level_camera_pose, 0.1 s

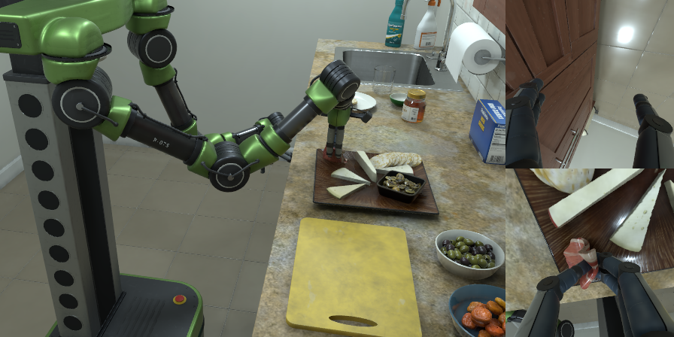R 237 612 1226, 0 100 -1, -27 0 -96, 0, tips 0 -4 144, 12 4 146, -12 5 146. L 131 971 1797, 38 88 28, -92 33 22, 126, tips 0 75 145, 12 -74 147, -12 -74 147. Camera 1565, 1 48 88, 100 -2 0
R559653557500600499473500404000t500500500i500500500m500500500 L533743699538588528408533522126t500500500i500500500m500500500

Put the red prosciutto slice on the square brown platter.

R559654556500600500474500404000t500524485i500480489m500481490 L533743699539588528408533522126
